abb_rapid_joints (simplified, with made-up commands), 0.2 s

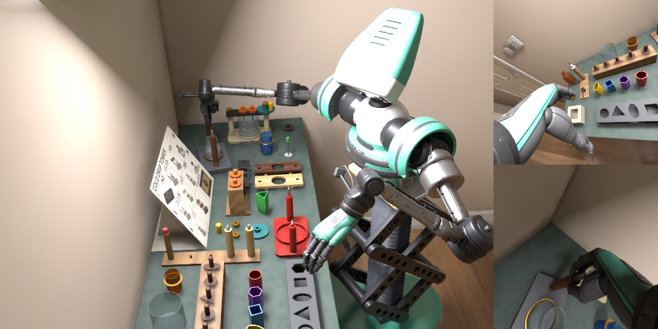R joints 34 70 -7 69 28 -102 87, 397 -719 162, 0 1 -100, -38 -92 0, 17, tips 15 30 124, 24 63 125, 6 62 125, -10 43 56, -22 42 51. L joints 36 68 4 117 68 -94 24, 471 371 309, 0 0 -100, -100 0 0, 96, tips 15 12 123, 21 -106 124, 4 -106 125, -12 -107 122, -28 -104 102. Torso joints 231. Base. Camera 991 1209 1226, -31 -78 -54, -91 41 -8
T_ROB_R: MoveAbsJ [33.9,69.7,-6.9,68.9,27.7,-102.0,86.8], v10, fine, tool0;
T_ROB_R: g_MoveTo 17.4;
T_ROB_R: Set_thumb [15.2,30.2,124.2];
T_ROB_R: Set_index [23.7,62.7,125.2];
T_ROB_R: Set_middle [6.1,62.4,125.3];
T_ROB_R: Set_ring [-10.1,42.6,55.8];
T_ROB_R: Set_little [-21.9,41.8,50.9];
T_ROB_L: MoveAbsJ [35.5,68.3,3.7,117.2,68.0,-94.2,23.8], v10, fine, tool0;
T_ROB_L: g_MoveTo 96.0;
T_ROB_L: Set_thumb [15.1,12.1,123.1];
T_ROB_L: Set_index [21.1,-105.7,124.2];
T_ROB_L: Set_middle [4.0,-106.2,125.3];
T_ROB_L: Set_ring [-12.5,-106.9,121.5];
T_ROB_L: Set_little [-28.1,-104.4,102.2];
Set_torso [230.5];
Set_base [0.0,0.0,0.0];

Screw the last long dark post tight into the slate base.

T_ROB_R: MoveAbsJ [45.1,64.7,-12.4,61.3,20.5,-107.8,92.2], v300, fine, tool0;
T_ROB_R: g_MoveTo 3.2;
T_ROB_R: Set_thumb [16.2,34.2,123.2];
T_ROB_R: Set_index [23.7,60.7,124.2];
T_ROB_R: Set_middle [6.1,60.4,124.3];
T_ROB_R: Set_ring [-10.6,42.1,56.4];
T_ROB_R: Set_little [-21.6,41.7,50.8];
T_ROB_L: MoveAbsJ [35.4,68.3,3.8,117.2,68.1,-94.2,23.9], v10, fine, tool0;
Set_base [0.0,-0.3,0.0];
